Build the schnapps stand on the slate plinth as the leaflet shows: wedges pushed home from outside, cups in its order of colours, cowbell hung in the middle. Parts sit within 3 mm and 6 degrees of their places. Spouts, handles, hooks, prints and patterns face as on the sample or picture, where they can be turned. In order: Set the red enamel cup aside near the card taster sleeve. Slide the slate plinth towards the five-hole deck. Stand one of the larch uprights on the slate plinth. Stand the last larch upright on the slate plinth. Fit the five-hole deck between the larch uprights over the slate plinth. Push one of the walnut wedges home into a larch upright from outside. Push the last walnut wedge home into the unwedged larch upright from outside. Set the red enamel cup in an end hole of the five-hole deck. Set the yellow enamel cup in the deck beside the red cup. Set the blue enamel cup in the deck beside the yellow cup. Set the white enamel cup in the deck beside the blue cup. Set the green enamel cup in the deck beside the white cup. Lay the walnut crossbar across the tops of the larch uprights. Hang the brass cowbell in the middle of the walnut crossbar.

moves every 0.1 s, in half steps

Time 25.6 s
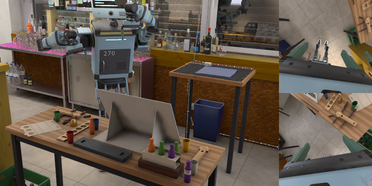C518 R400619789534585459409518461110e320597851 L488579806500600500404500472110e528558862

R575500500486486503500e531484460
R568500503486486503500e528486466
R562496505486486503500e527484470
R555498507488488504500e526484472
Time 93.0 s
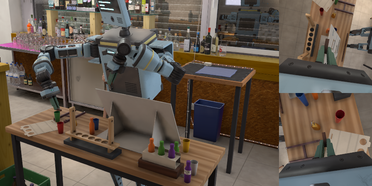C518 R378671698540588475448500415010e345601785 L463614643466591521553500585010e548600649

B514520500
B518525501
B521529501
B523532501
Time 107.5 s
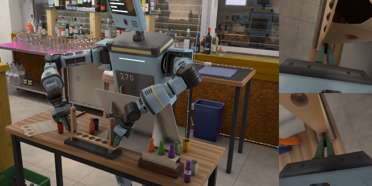C518 R406680645540587469438500421010e367605732 L473681601463590523552500585010e558590599

R504500500500494500500
R503502497500490500500
R505502493500488500500
R508502490499490497500 L500502500
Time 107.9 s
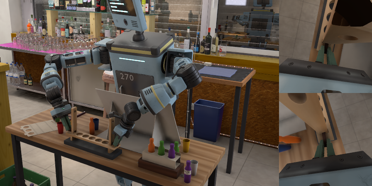C518 R407680645541587472443500418010e368606730 L473681601463590523552500585010e558590599

R508502490499492497500 L500502500501500503500
R510502491499494497500
R513502490499496497500 L500504500
R514502492
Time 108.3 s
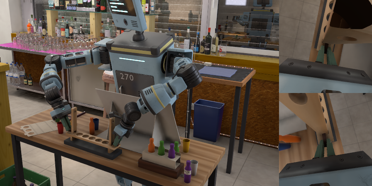C518 R407680644543586474447501415010e368606728 L473681601462590522552501585010e559590599

R514502492 L497504501
hold
hold
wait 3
R514502492 L497504503
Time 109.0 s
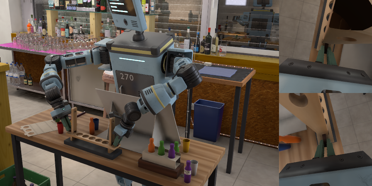C518 R408680643543587474447501415010e368606728 L473681601462590522552501585010e559590599

R514502491 L494504504
R517502489 L491504507
R520502488 L486504509
R523504485498498499500 L483504511500502500500
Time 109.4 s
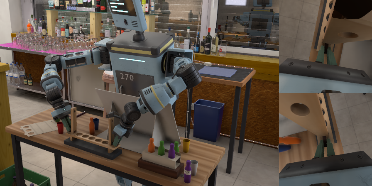C518 R409680642542587474447501415010e368606727 L473681601463590522552501585010e558590599

R523504485 L483504511500502500500
R522504487500500500500 L483504511501500498500
R520504488500500500500 L485504511499500497500
R520504488500500500500 L485504511
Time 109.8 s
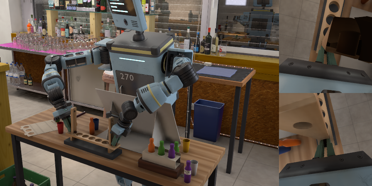C518 R411680641540588476448500415010e369606724 L471681602466592520552500585010e554588599

R520504488500500500500 L485504511502500501500
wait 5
R517504489 L487504510
R514504491 L491504507
R509502495 L496502505
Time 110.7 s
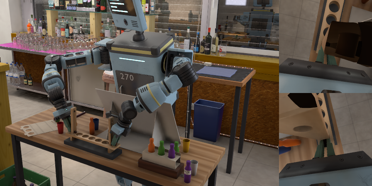C518 R411680641539589476447501415010e369606724 L471681602466592520552500586010e554588599

R503502499 L500502500
R499500502 L503500499
R497500503 L505500498
Re499494502
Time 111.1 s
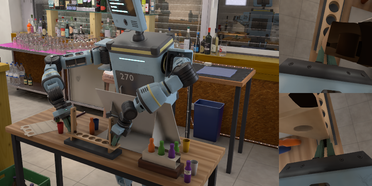C518 R410680642540588476448500415010e369606725 L471681602466592521552500585010e554589599

L505500498500500500500
hold
hold
hold
R497500501500500500512 L503500497500500500512
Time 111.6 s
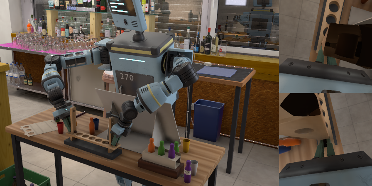C518 R410680642541588475448500415010e369605725 L471681602465592521552500585010e554588599

hold
hold
R500502500
R497494503 L503494499
